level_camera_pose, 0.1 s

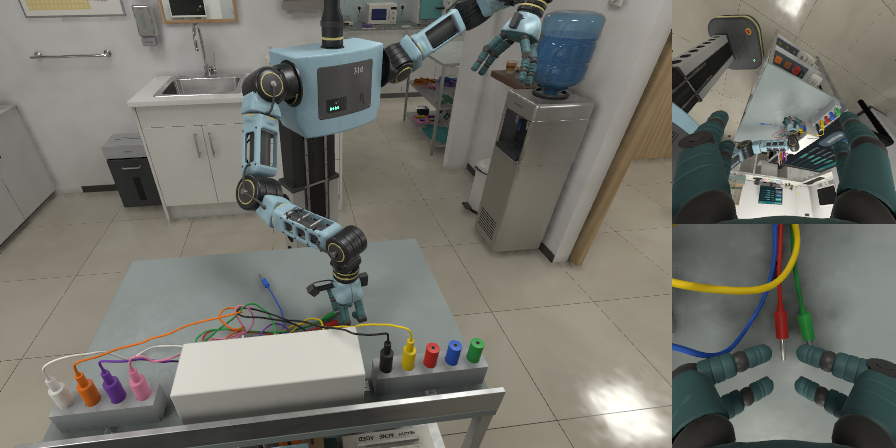R 17 713 628, -1 100 0, -33 0 94, 20, tips 19 -18 109, 19 19 109, -19 18 109, -19 -18 109. L 409 228 977, -33 91 -23, 57 0 -82, 112, tips 19 66 131, 19 -66 131, -19 -66 131, -19 66 131. Base. Camera 734, 0 57 82, 100 1 0
R504678407499600500467500594020t500500500i500500500m500500500r500500500 L602557494467591477557500418112t500500500i500500500m500500500r500500500 B500500500

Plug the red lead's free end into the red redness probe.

R508684408500600500463500593020m500501500
